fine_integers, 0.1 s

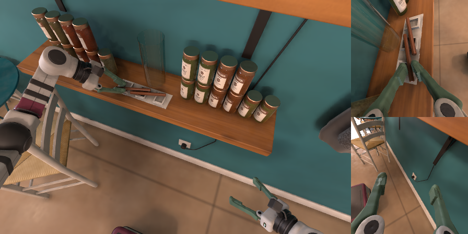R 499 -311 833, 46 73 -50, 81 -58 -9, 100. L 654 209 967, 38 -62 -68, -92 -31 -23, 10. Camera 315 -125 1479, 49 18 -86, 36 -93 1
49865,-31123,83280,-21033,-10161,-11502,10000,65374,20935,96701,20772,-16510,10861,1026

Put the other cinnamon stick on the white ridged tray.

49889,-31125,83266,-21035,-10168,-11495,10000,65369,20953,96634,20793,-16502,10841,2526
